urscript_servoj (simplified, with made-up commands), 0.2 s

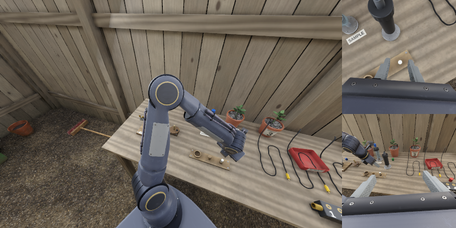R joints 45 -30 -9 125 54 79 71, 299 -285 352, 75 56 -36, 60 -80 1, 110. L joints -12 28 19 115 -63 42 -116, 459 68 136, 43 -1 -90, -17 -98 -7, 41. Torso joints 496. Base. Head 46 43. Camera 29 59 696, 51 53 -68, 72 -70 0
right: servoj([0.7856, -0.5283, -0.1502, 2.1885, 0.9500, 1.3745, 1.2381])
right: rq_move(0)
left: servoj([-0.2109, 0.4802, 0.3398, 2.0143, -1.1056, 0.7367, -2.0313])
left: rq_move(159)
set_torso([0.496])
set_base([0.000, 0.000, 0.0000])
set_head([0.7977, 0.7474])

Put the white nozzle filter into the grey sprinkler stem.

right: servoj([0.7857, -0.5288, -0.1494, 2.1882, 0.9503, 1.3739, 1.2392])
left: servoj([-0.2081, 0.4565, 0.2996, 2.1758, -1.3367, 0.5814, -1.7801])
set_base([0.000, 0.000, 0.0001])
